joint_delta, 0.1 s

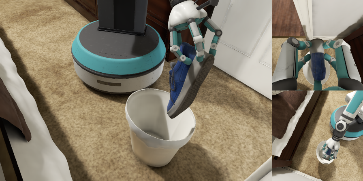R joints -29 27 110 99 6 32, 639 344 585, 56 41 -72, -1 -86 -51, 34, tips 0 -39 144, 34 -10 145, 15 21 144, -6 9 137, -26 -7 144. Torso joints 274. Camera 1118 222 893, -71 -6 -70, -14 99 6

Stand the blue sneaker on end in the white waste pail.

R492527488478478540485t499508497i491498497m491496496r506490491l514505494
